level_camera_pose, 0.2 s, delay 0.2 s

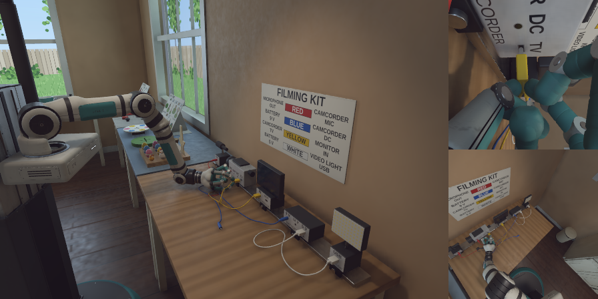R 27 592 1181, 97 3 -22, -17 -55 -82, 22, tips 0 24 109, 26 -8 108, 7 5 142, 16 -19 81, -8 -5 142. Base. Camera 649, -1 34 94, 100 2 0
R507648545597503478483445418022t500500500i500500500m500500500r500500500l500500500 B500500500

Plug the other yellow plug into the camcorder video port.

R509648547597503478483446418022t500504491m488489490r497502512l514508489
